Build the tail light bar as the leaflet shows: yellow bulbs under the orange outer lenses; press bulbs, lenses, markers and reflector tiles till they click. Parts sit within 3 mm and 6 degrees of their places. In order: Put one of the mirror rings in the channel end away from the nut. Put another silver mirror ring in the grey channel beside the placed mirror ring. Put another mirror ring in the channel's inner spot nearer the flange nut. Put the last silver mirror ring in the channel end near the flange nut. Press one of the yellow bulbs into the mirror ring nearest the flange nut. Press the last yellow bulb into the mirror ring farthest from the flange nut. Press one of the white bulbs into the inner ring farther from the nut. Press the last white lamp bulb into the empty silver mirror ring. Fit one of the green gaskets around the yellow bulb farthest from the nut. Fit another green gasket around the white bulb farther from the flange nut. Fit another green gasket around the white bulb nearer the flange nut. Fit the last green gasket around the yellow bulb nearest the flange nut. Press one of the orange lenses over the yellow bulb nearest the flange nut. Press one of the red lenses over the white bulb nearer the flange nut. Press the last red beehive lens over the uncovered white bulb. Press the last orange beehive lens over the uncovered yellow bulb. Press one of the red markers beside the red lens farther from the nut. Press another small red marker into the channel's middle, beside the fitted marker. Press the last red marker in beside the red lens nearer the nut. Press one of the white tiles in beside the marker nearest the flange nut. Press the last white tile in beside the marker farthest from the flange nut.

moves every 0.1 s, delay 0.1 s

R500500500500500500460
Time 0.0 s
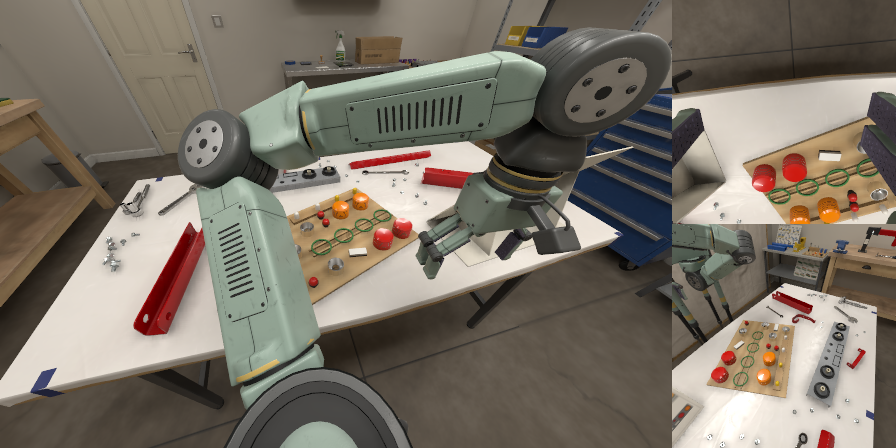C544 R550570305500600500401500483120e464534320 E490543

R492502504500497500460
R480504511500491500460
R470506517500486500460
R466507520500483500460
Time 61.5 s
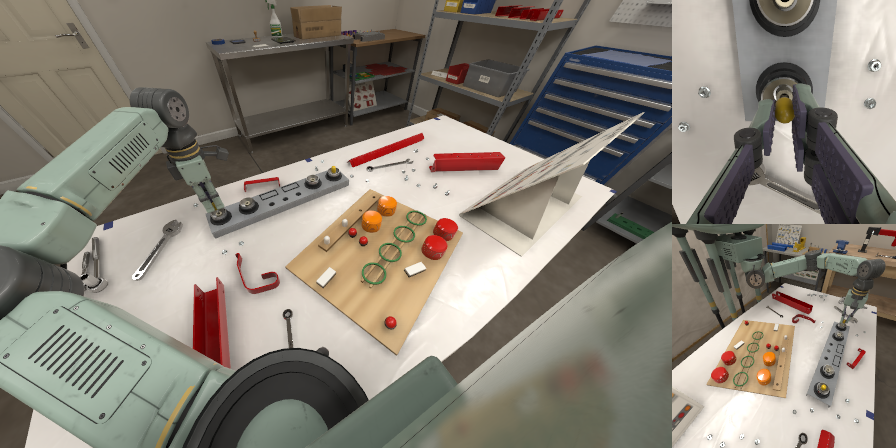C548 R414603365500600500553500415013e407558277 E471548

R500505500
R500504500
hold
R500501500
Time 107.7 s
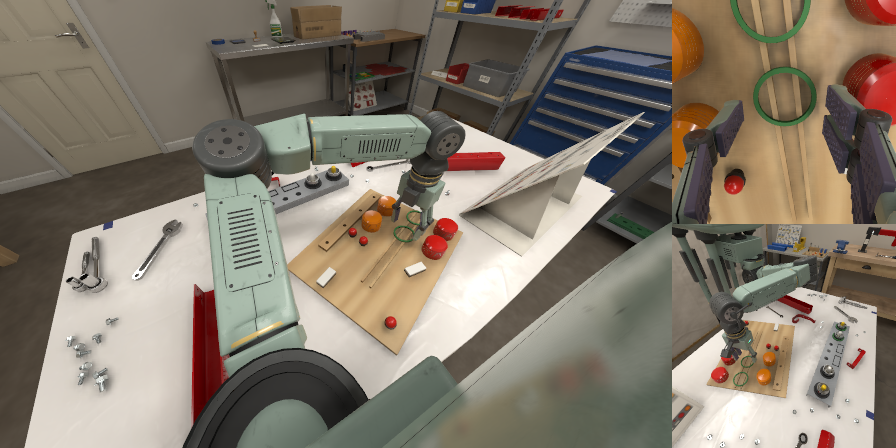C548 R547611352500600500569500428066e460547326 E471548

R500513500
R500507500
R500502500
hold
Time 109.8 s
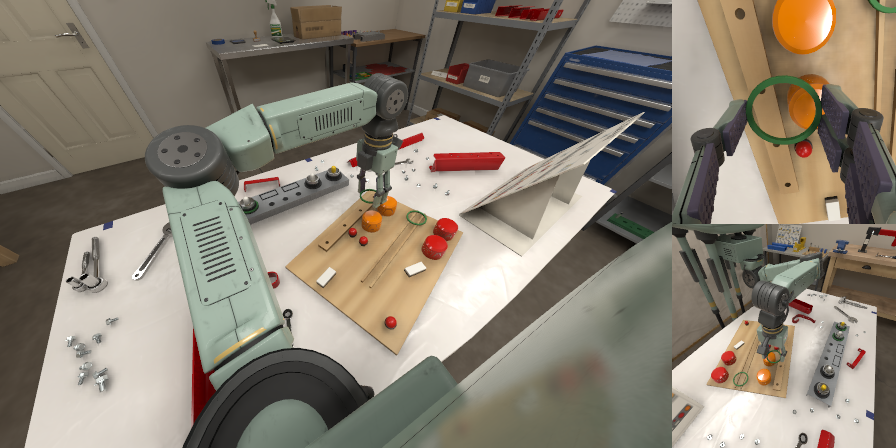C548 R521599373501600500563499422058e448546320 E471548

R460501532501503501500
R461500532501503500500
R460500532500504500500
R460500531500504501500
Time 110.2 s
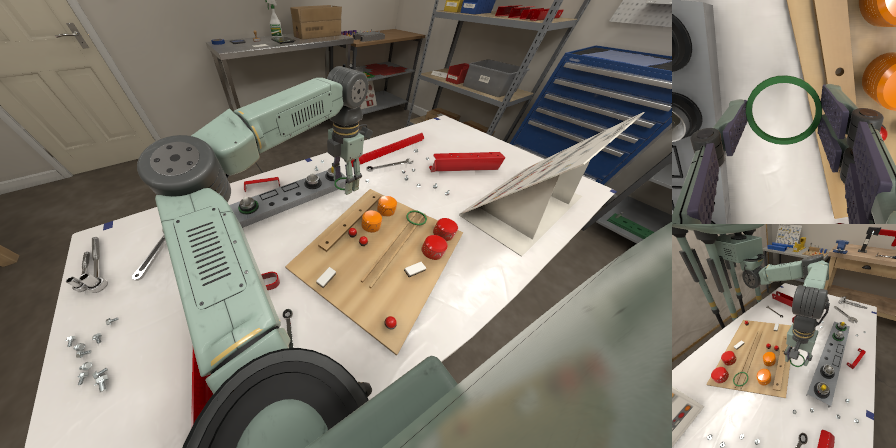C548 R503599387501600499559499419058e444549319 E471548

R461501532501503501500
R461501532501503500500
R464504529501503500500
R471509523
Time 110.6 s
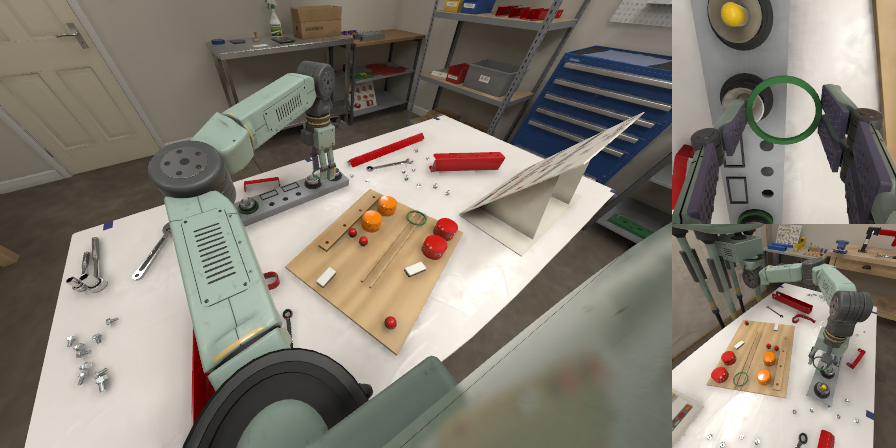C548 R485599401501600499555499416058e445552321 E471548

R482515515501501501500
R493518507
R500515502
hold
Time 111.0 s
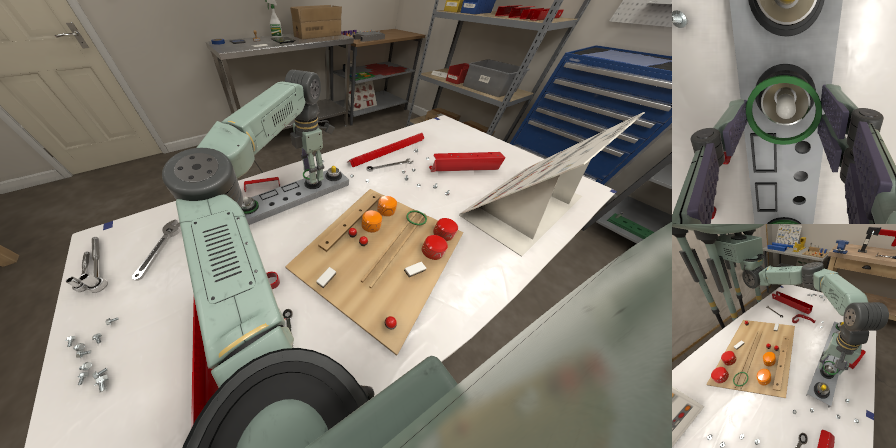C548 R478606406500600500553500415058e447555323 E471548

hold
hold
R500505499
R501509499
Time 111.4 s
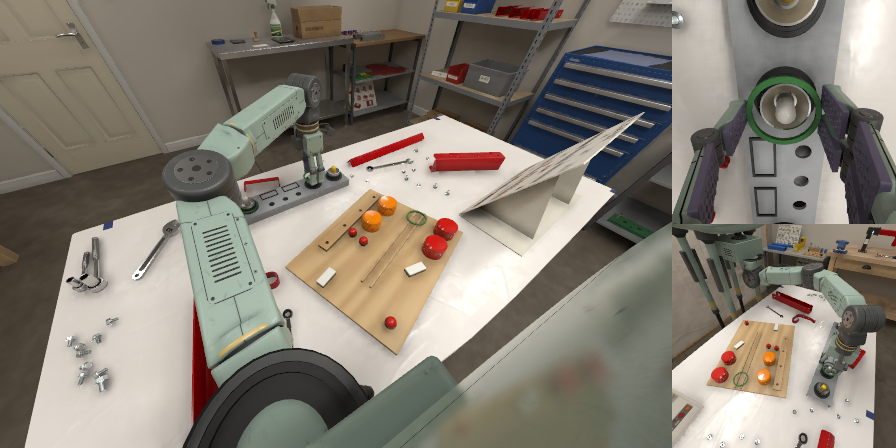C548 R479607406500600500553500415058e446556323 E471548

R501509500
R500505500
R500504500
R500505500
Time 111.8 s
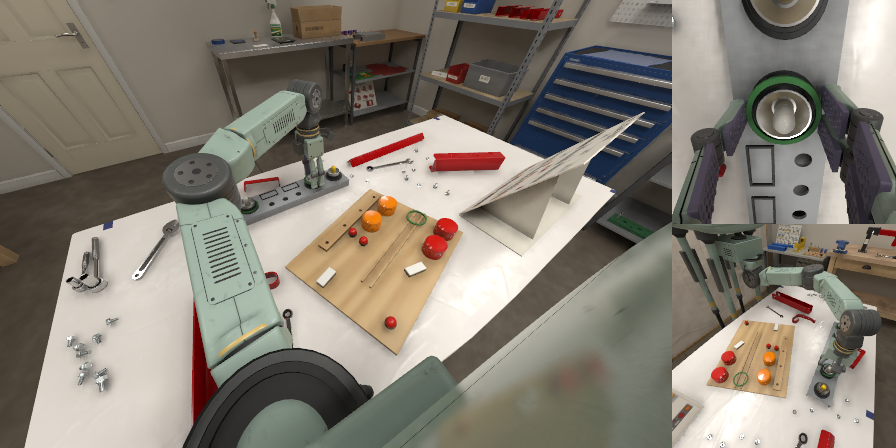C548 R479610406500600500553500415058e446558323 E471548

hold
R500501500
hold
hold
R500502500
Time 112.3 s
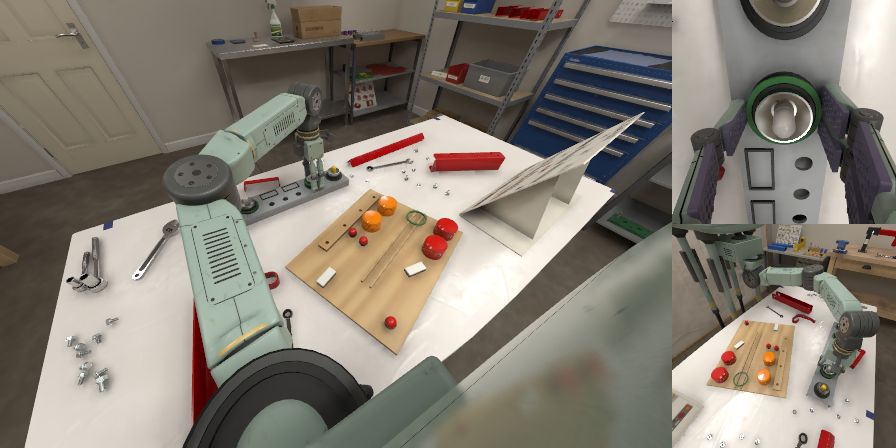C548 R479612406500600500553500415058e445558323 E471548

R500504500
R500504500
R500503500
hold
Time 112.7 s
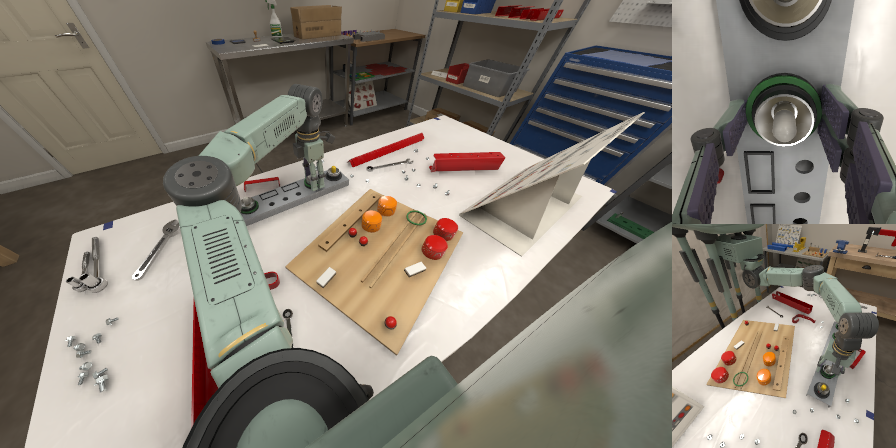C548 R479613406500600500553500415058e445559323 E471548

hold
R500502500499500500513
hold
hold
hold
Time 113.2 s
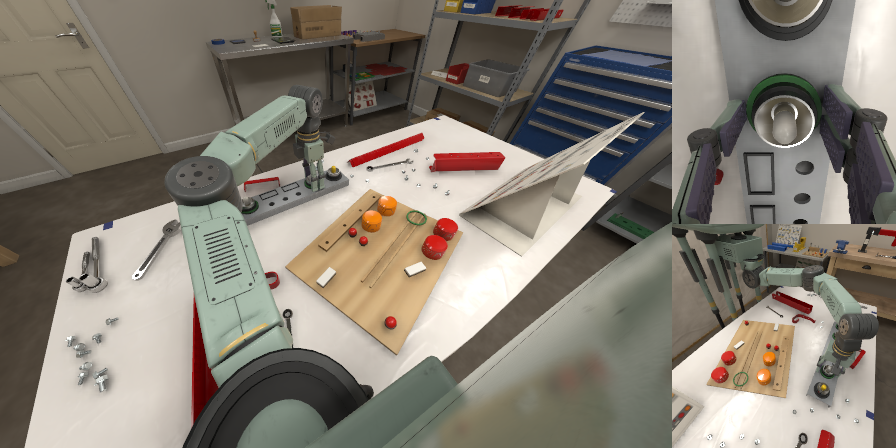C548 R479613406500600500553500415065e445559323 E471548

hold
hold
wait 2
R500488500
R502476499
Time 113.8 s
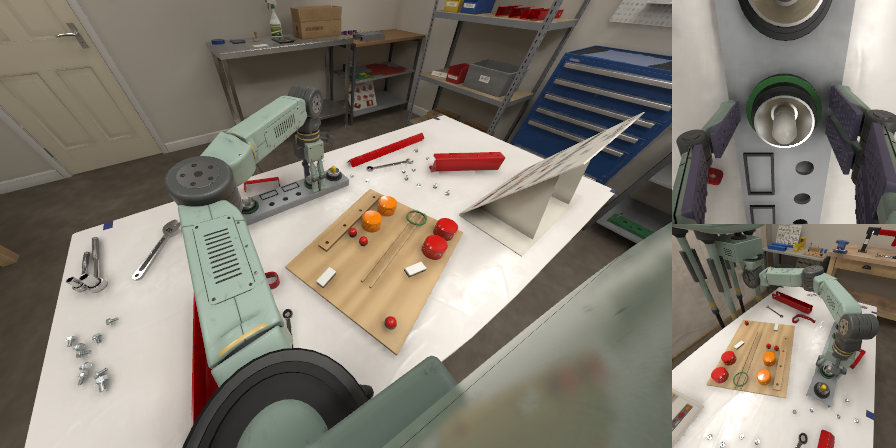C548 R479613406500600499553500415072e445559323 E471548

R509468495
R519469491
R533480485500499500500
R544493479500498500500
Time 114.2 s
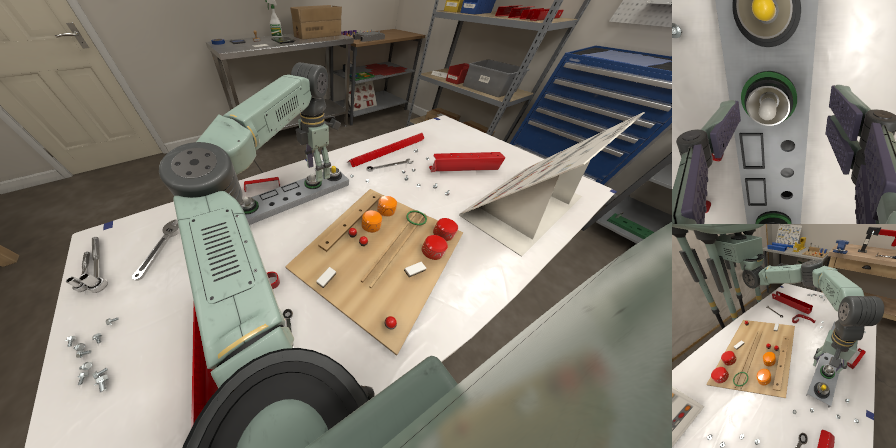C548 R485600403500600500554500416072e447553322 E471548

R548500477500497500500
R550500477500497500500
R550500476500497500500
R549500477499497499500
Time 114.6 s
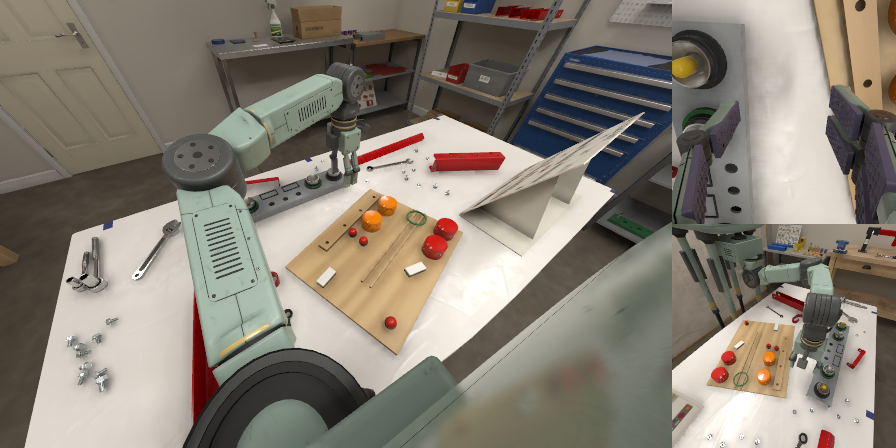C548 R506599393499600501557501418072e450550323 E471548

R550500476499497499500
R549499477500497500500
R548499477500497500500
R549500476500497499500
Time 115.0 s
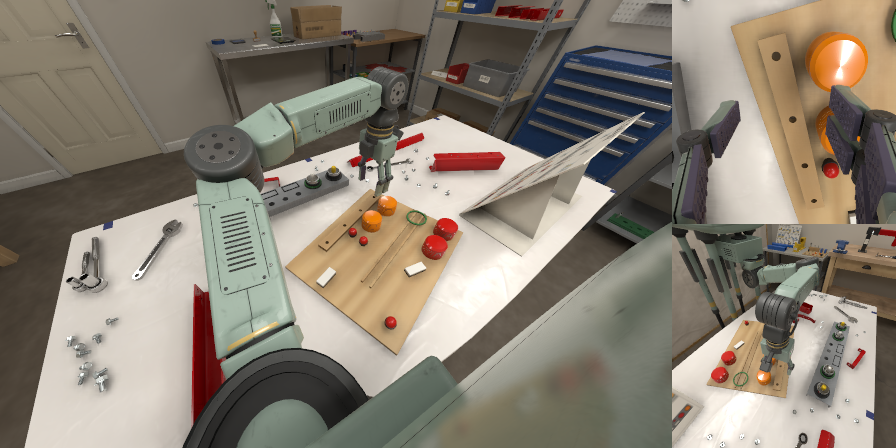C548 R528599383499600500561501421072e457548325 E471548

R548501477500497499500
R549500478499497500500
R543502480499498500500
R537504482500499499500
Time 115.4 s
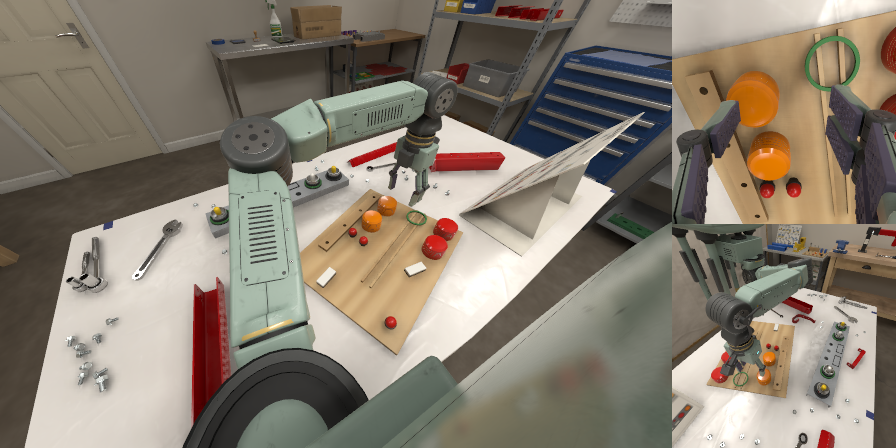C548 R549599373499600500565500424072e469546329 E471548

R525508487500499499500
R516512492500499500500
R507509497
hold
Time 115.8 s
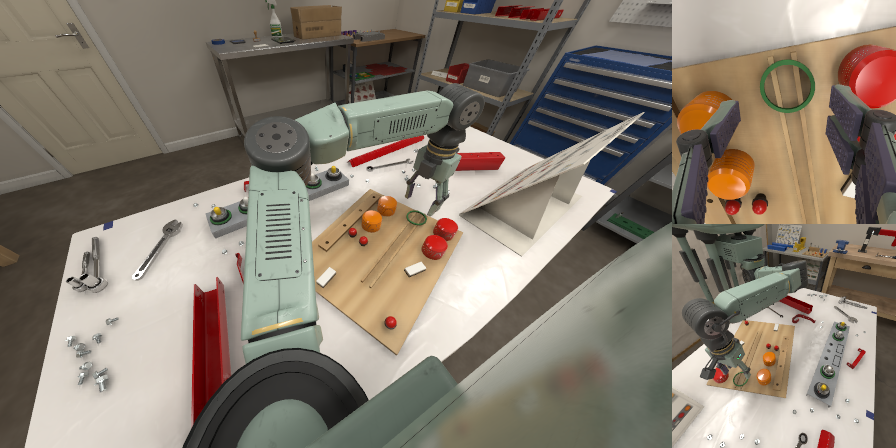C548 R559603368500600500566500425072e477547331 E471548

hold
hold
hold
R500511500500495500494
R501522499500491500500
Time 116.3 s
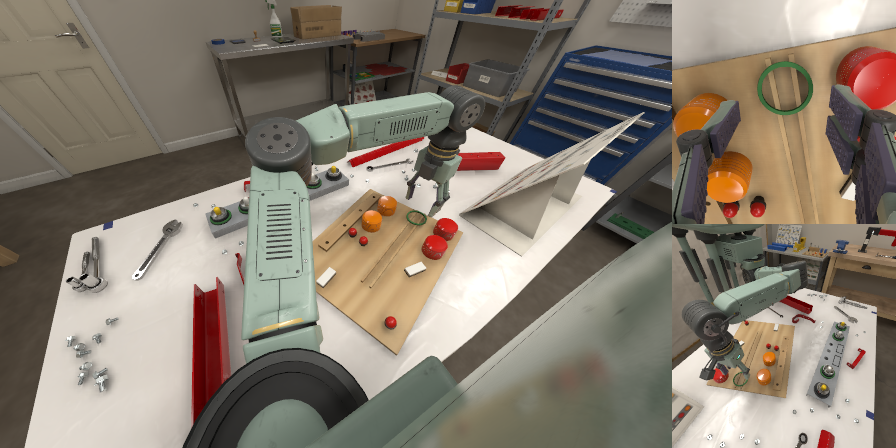C548 R559603368500600500566500425072e477548331 E471548

R500527499500493500500
R500524500500496500500
R500518500
R500514500
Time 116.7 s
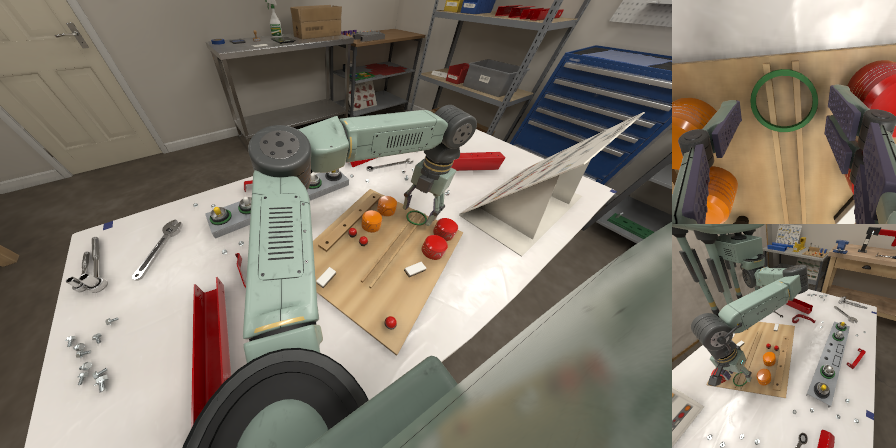C548 R559613368500600500573500432067e476552332 E471548

R500507500
R500502500
hold
hold
R500500500500500500490
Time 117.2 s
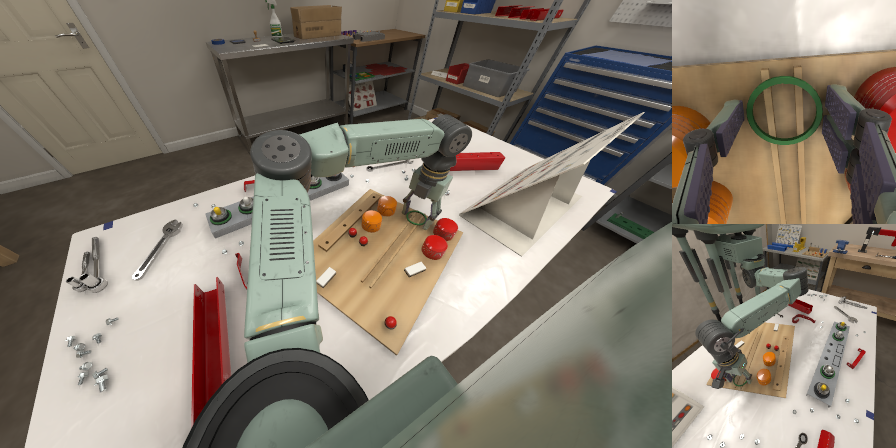C548 R559617368500600500573500432066e476553333 E471548

hold
hold
hold
hold
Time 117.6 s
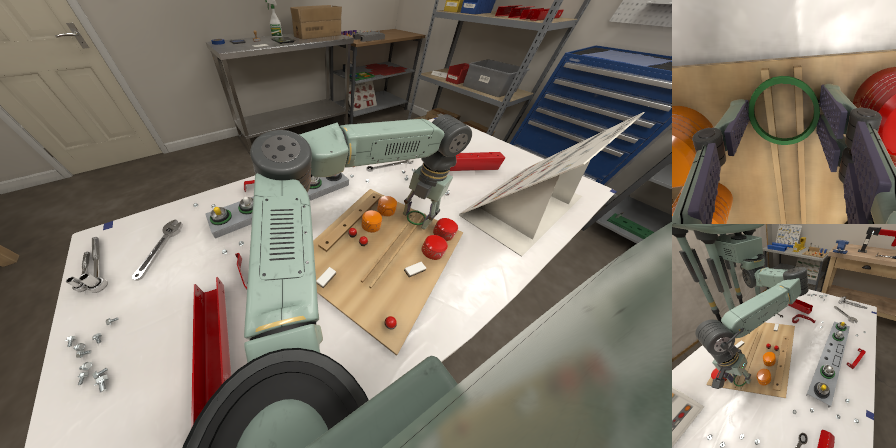C548 R559617368500600500573500432056e476553333 E471548

hold
R500494500
R500483500
R497470503
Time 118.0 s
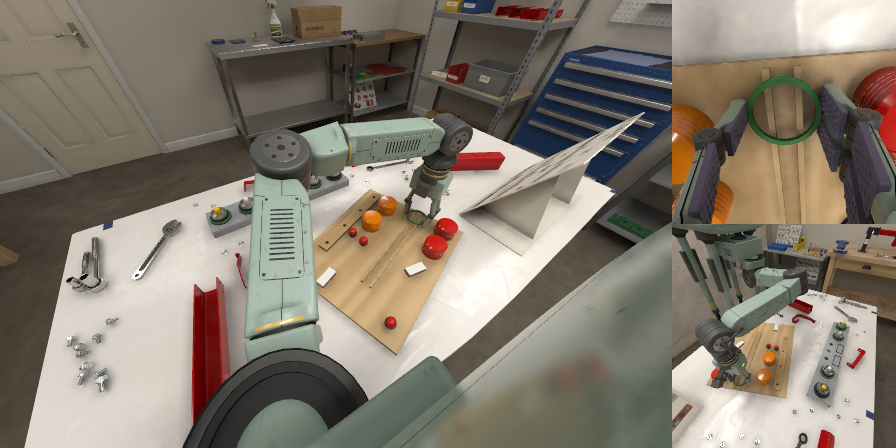C548 R559615368500600500573500432057e476553332 E471548

R491460507500501500500
R482465514500503500500
R470478523500504500500
R462491530500504500500
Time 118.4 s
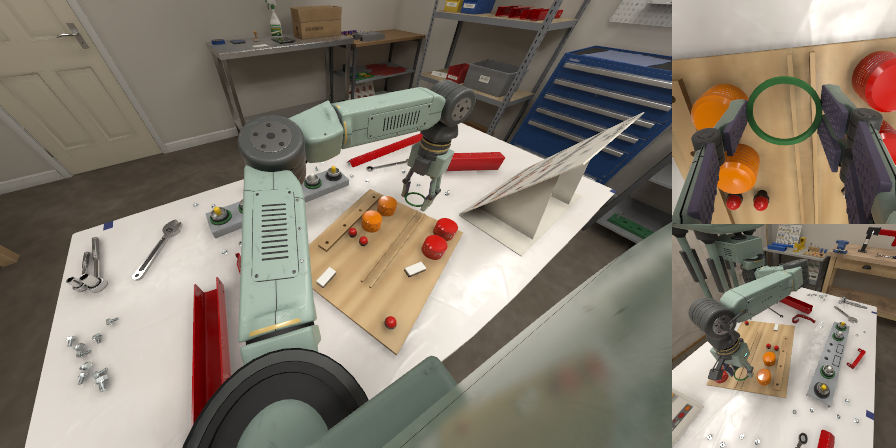C548 R554601372500600500571500430058e475547330 E471548

R459497533500505500500
R458500533500505500500
R458501534500505500500
R459501533500505500500
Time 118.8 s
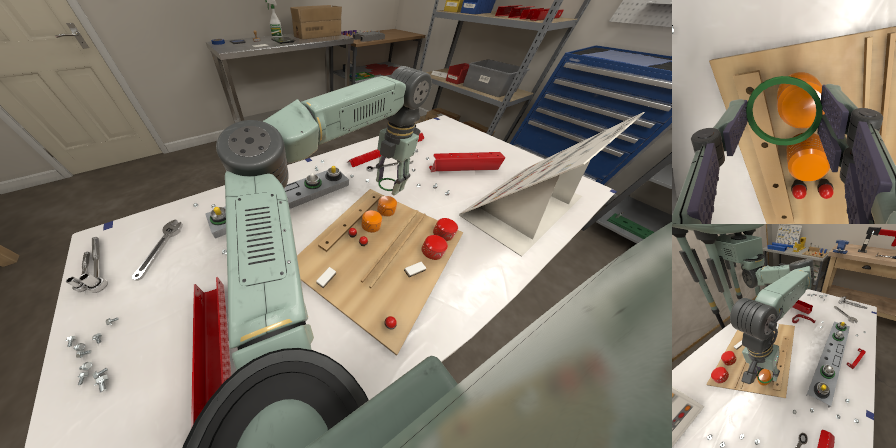C548 R536599386501600500566499425058e467548329 E471548

R458501533500505501500
R459500532501505501500
R459500533501505500500
R460501532500505500500
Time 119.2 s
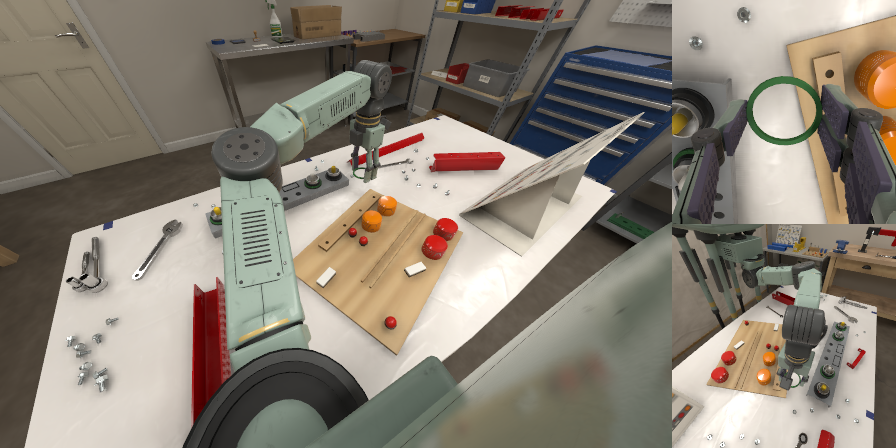C548 R517599401500600500560500420058e464550329 E471548

R459501532500504501500
R463504530501504501500
R470509525501503500500
R480515517501502500500
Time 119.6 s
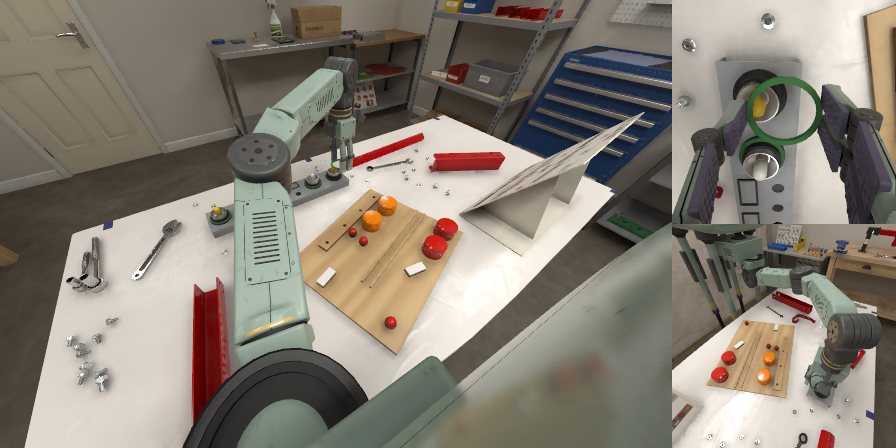C548 R500600414501600499554499416058e468554331 E471548

R491519508501501501500
R499515502
R501507500
hold
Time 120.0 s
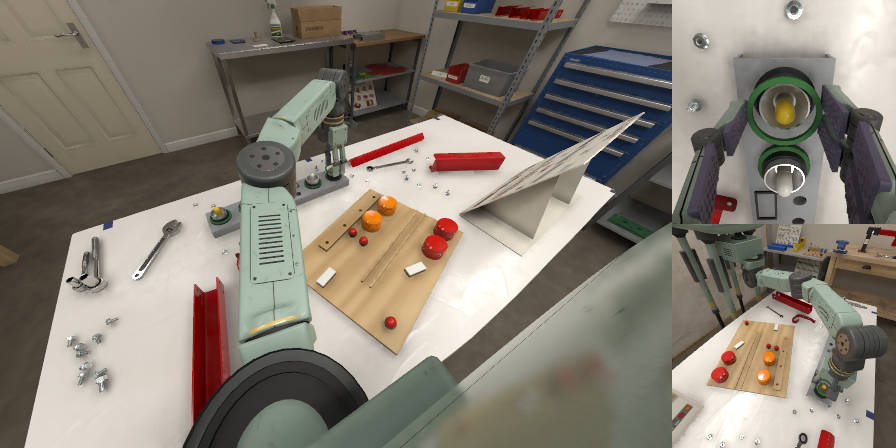C548 R496607417500600500553500415058e469558332 E471548

hold
R500504500
R500508500
R500508500
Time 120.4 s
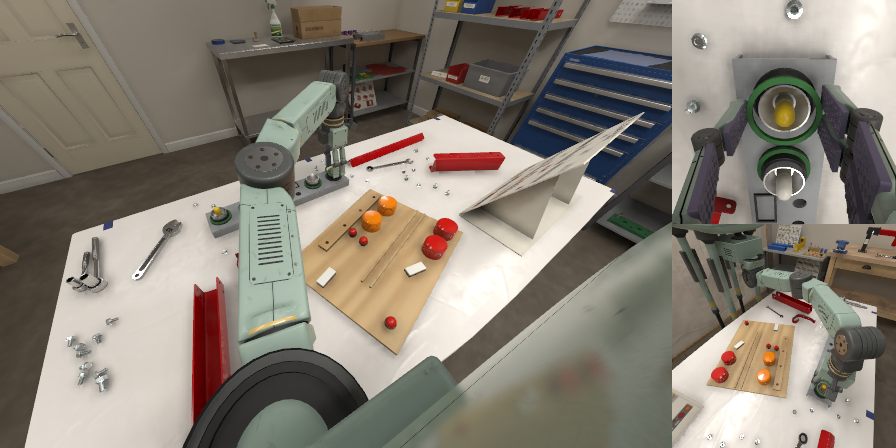C548 R496608417500600500553500415058e469558332 E471548

R500505500
R500505500
R500506500
hold
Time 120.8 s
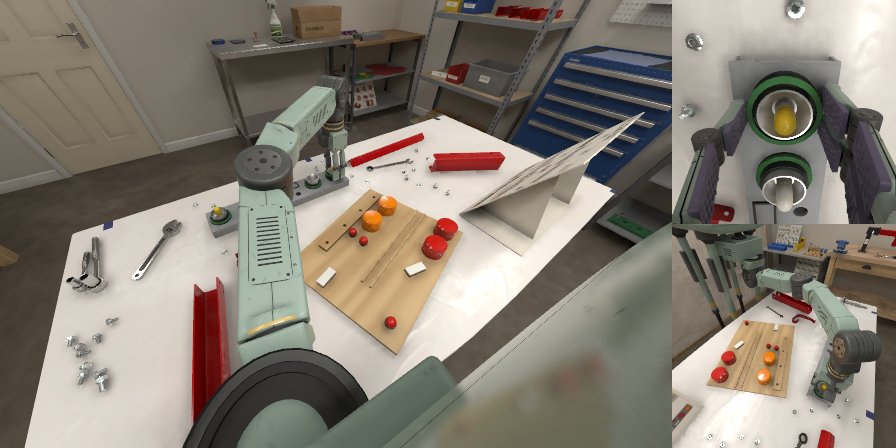C548 R496611417500600500553500415058e468559332 E471548

hold
hold
R500502500
R500504500
R500504500
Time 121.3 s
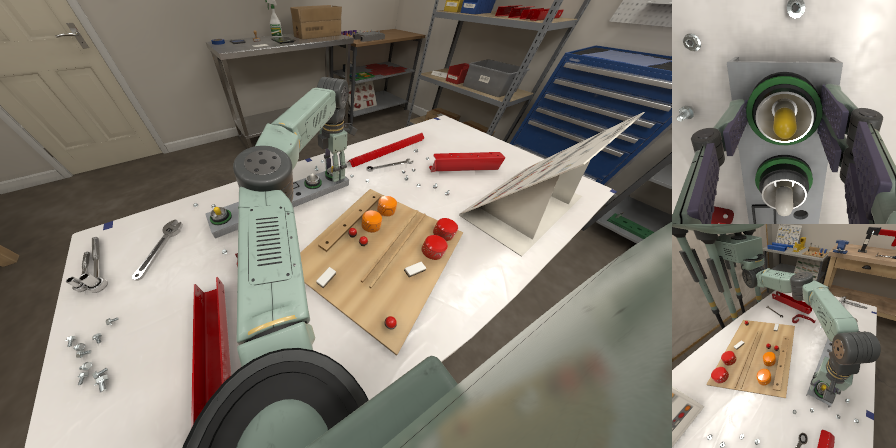C548 R496612417500600500553500415058e468560332 E471548

R500503500
hold
R500503500
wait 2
R500503500500500500514
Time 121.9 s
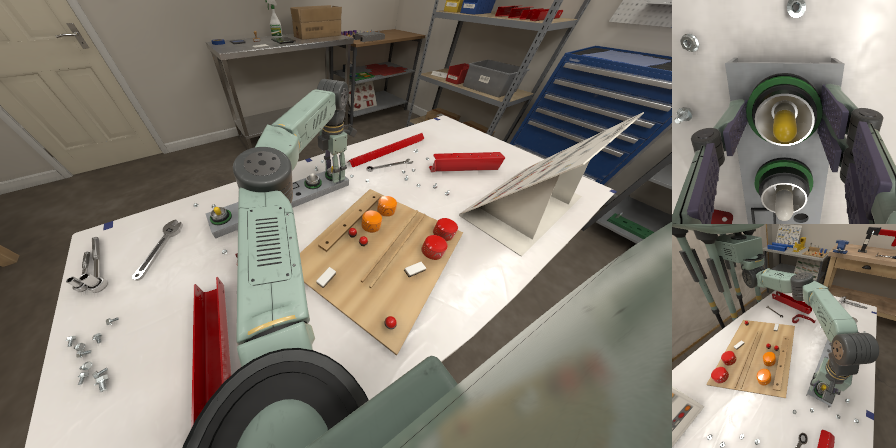C548 R496613417500600500553500415058e467560332 E471548

hold
hold
hold
hold
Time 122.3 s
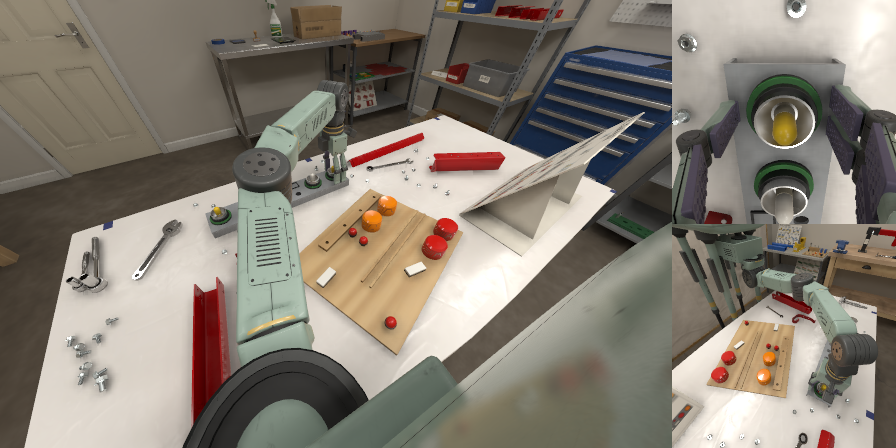C548 R496613417500600500553500415072e467561332 E471548

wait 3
R500489500
R501478499
R504469496500501500500
R510468492500502500500
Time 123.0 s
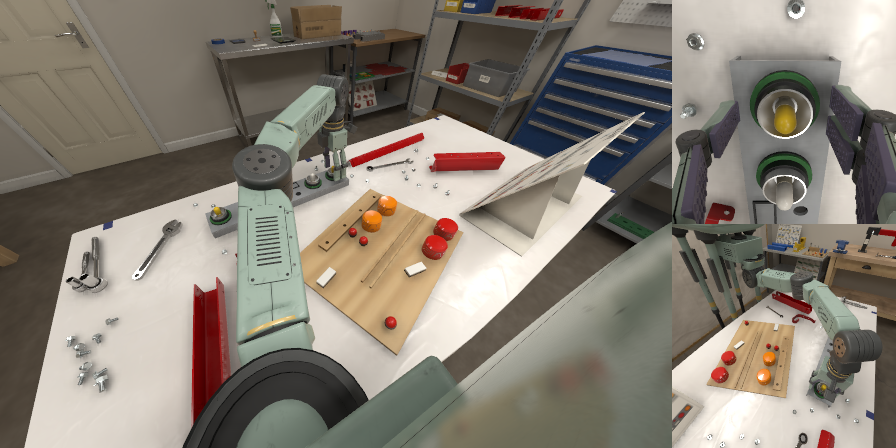C548 R496609417500600500553500415072e468558332 E471548

R521478481500506500500
R531490471500511500500
R535498467499514500500
R537500466499515500500
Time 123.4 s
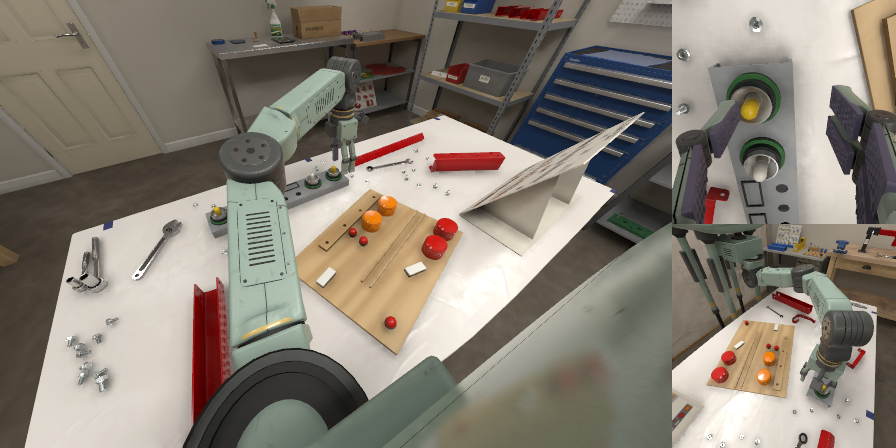C548 R505599410500600501545501411072e464552330 E471548

R537500466499516500500
R537500466499517499500
R536500467499516499500
R534501468499515500500
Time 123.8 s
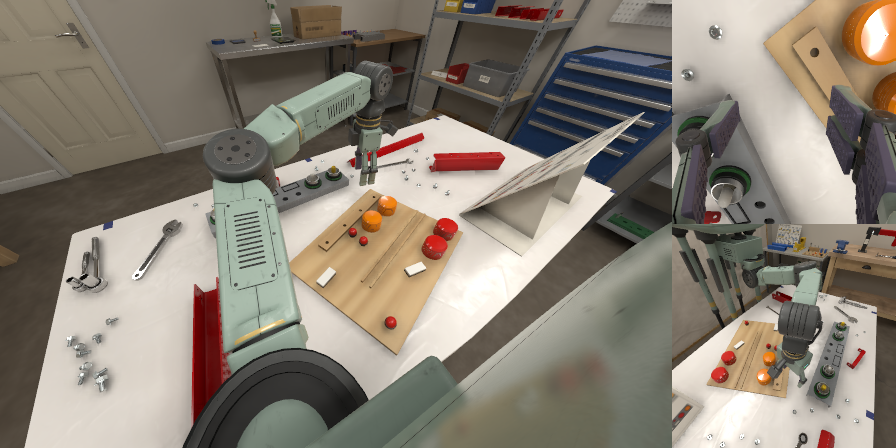C548 R521599395500600500522500403072e461551328 E471548

R532501470500513500500
R527502475500510499500
R519505482499507499500
R513507488499505500500
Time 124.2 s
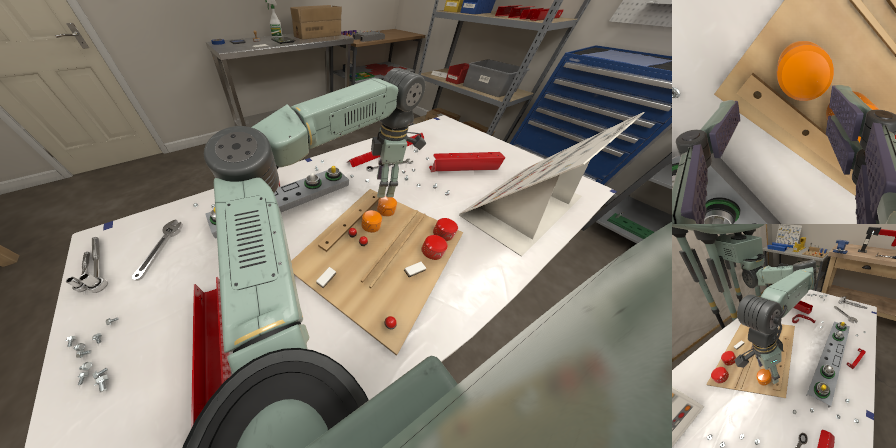C548 R534599382500600501503501400072e463550328 E471548

R507505494
R502502498
hold
R500500500
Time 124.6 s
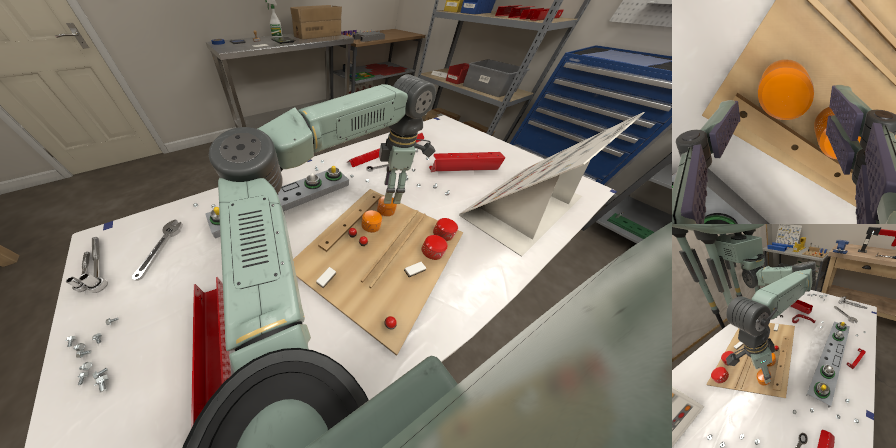C548 R538601379500600500499500400072e464550329 E471548

R500502500500500500497
R500511500
R500521500
R500525499
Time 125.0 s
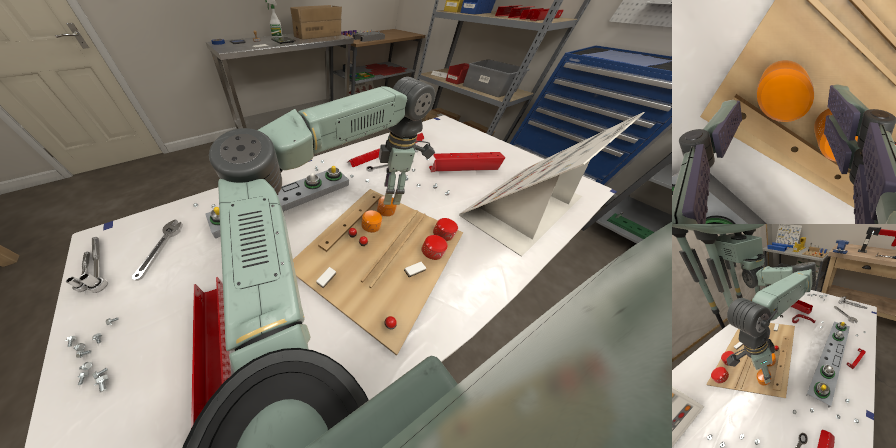C548 R538603379500600500499500400069e463551329 E471548

R500524499
R500519499
R501514500
R500507500
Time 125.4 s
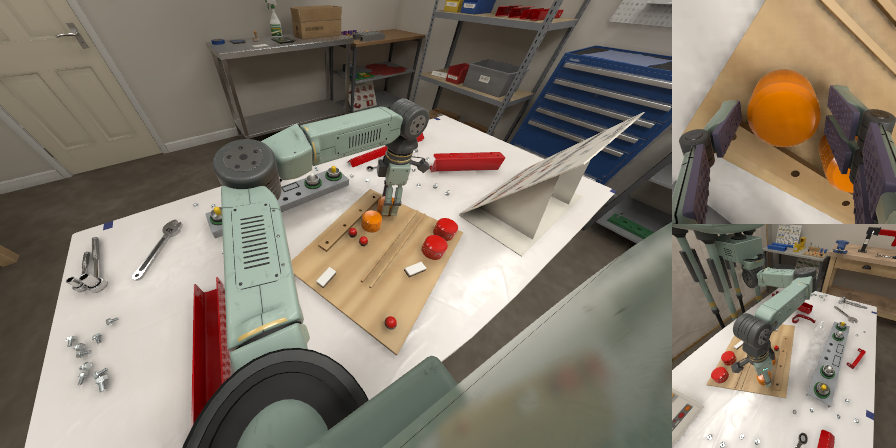C548 R538614378500600500499500400069e462556330 E471548

hold
R500500500
hold
R500500500500500500460
R500500500500500500460
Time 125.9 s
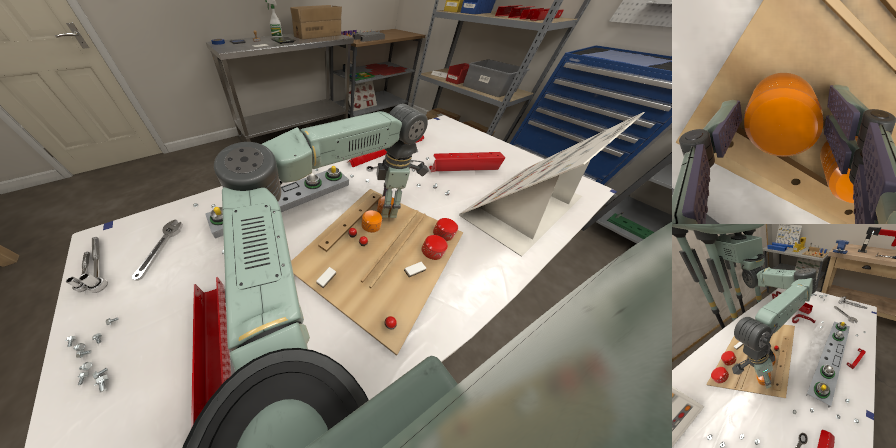C548 R538615378500600500499500400069e462557330 E471548

R500500500500500500460
R500500500500500500460
R500500500500500500460
R500500500500500500490
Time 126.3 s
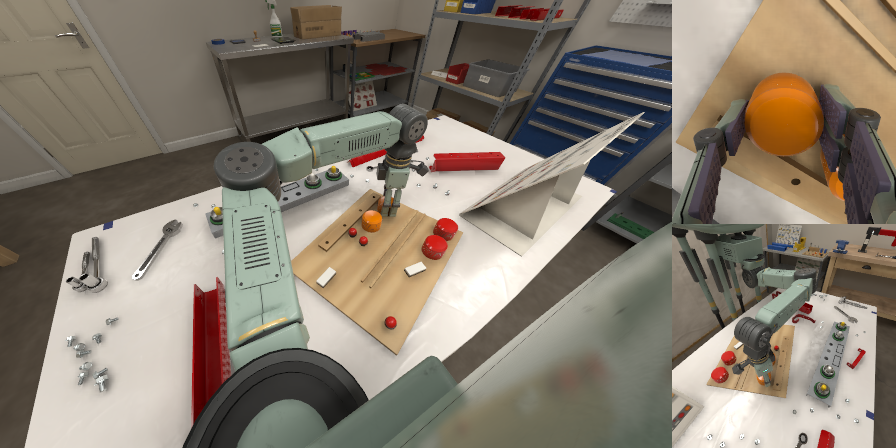C548 R538615378500600500499500400055e462557330 E471548

R500500500500500500490
R500500500500500499490
R500498500
R500488500
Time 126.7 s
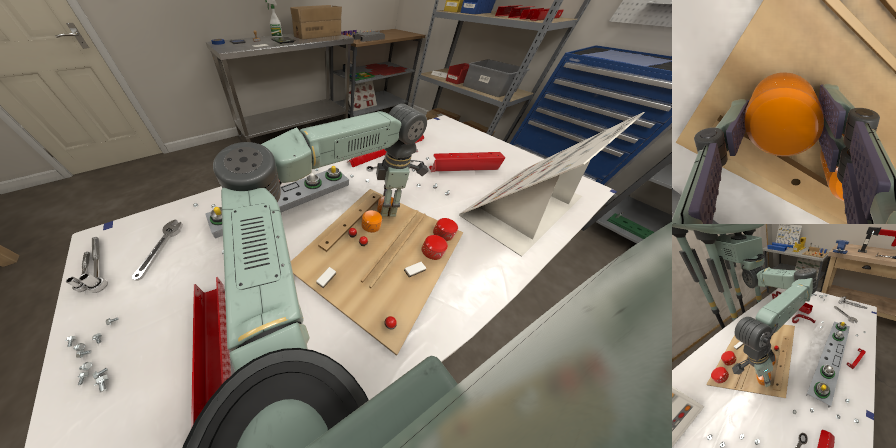C548 R538615378500600500499500400055e462557330 E471548

R499476502
R495464505500497501500
R488460510499493501500
R478470520500490500500
